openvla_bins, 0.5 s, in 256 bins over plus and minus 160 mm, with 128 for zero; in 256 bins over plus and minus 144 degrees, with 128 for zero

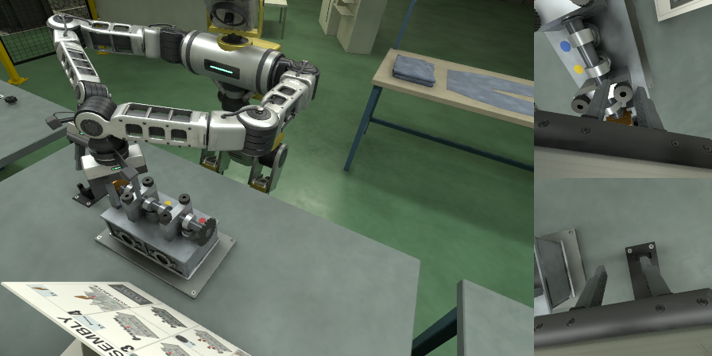R -499 -24 785, -26 91 32, -90 -36 27, 49. L -323 42 651, -9 73 68, -86 29 -42, 36. Base. Camera 681, 9 -73 -68

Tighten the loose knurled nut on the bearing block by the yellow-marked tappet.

128 128 128 128 128 128 114 128 128 128 131 106 108 6 128 128 128
